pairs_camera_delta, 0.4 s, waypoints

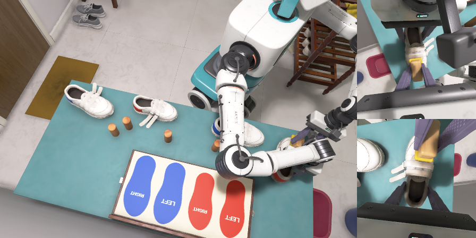R 435 208 941, -4 42 91, 87 46 -18, 68. L 500 100 945, -29 52 80, -86 -50 2, 33. Base. Camera 961, 3 -41 -91

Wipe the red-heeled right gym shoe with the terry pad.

R: position x=+2 y=-6 z=+3 rotation rx=+1.0 ry=-0.2 rz=-1.0 grip=-10 | L: position x=+21 y=-7 z=+16 rotation rx=+2.3 ry=-8.1 rz=+3.2 grip=-33 | base forward=+0 left=+0 turn_left=+0.0
